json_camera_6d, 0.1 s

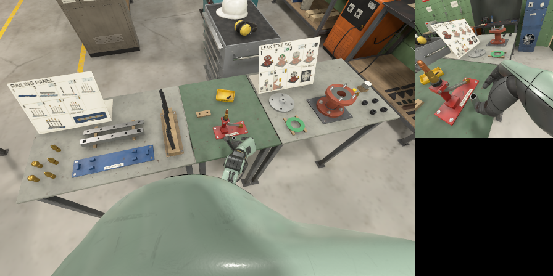R 160 16 965, -25 -15 96, 94 -29 20, 26, tips 19 25 149, 19 88 150, 8 52 89, -13 48 80. Base. Camera 1791, 0 -52 -86
{"arm": {"position": [0.160, 0.016, 0.965], "rotation": [-0.244, -0.945, -0.216, 0.936, -0.288, 0.202], "gripper": 0.026, "thumb": [0.019, 0.025, 0.149], "index": [0.019, 0.088, 0.150], "middle": [0.008, 0.052, 0.089], "ring": [-0.013, 0.048, 0.080]}, "base": [0.000, 0.000, 0.000]}

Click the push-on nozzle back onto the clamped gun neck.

{"arm": {"position": [0.163, 0.029, 0.977], "rotation": [-0.277, -0.924, -0.262, 0.921, -0.333, 0.204], "gripper": 0.026, "thumb": [0.020, 0.024, 0.149], "index": [0.020, 0.088, 0.150], "middle": [0.008, 0.053, 0.089], "ring": [-0.013, 0.048, 0.080]}, "base": [0.000, 0.000, 0.000]}
